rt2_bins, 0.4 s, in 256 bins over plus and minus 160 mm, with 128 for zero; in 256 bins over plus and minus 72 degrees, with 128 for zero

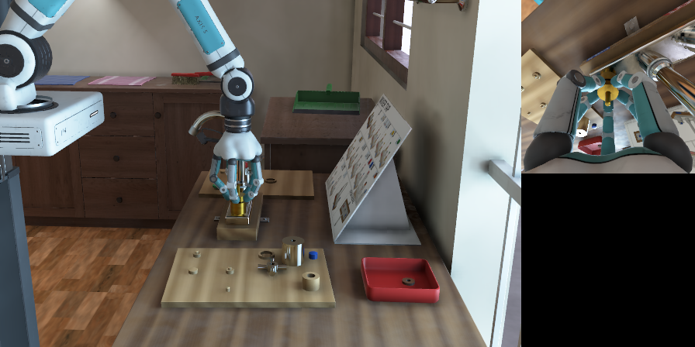R 518 53 895, 0 0 -100, 99 16 0, 27, tips 0 -22 146, 20 -7 147, 12 17 146, -13 18 146, -20 -6 146. Base. Camera 678 -1242 1352, -8 95 -30, 100 8 0

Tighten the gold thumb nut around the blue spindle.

0 128 128 128 128 128 130 205 128 116 133 143 122 136 137 141 135 120 141 136 113 124 136 128 128 128
